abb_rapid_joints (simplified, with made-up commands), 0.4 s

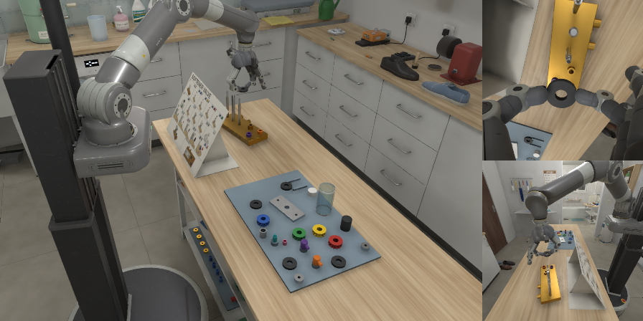R joints -54 56 -15 60 -8 81 -17, 541 507 224, -6 -1 -100, 84 54 -5, 35, tips 0 -31 159, 30 95 176, 0 27 160, -30 101 174. Torso joints 880. Base. Camera 268 -1061 936, 14 81 -57, 99 -17 0
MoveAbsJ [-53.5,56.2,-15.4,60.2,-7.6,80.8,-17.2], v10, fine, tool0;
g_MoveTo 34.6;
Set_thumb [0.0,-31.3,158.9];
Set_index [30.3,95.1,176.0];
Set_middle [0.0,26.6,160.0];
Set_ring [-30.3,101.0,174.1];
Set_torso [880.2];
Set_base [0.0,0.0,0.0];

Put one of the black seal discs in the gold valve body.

MoveAbsJ [-57.6,64.6,-15.2,49.0,-6.7,83.5,-7.2], v300, fine, tool0;
g_MoveTo 19.7;
Set_thumb [0.0,-13.0,149.0];
Set_index [30.3,94.8,176.1];
Set_middle [0.0,0.8,147.4];
Set_ring [-30.3,100.7,174.3];
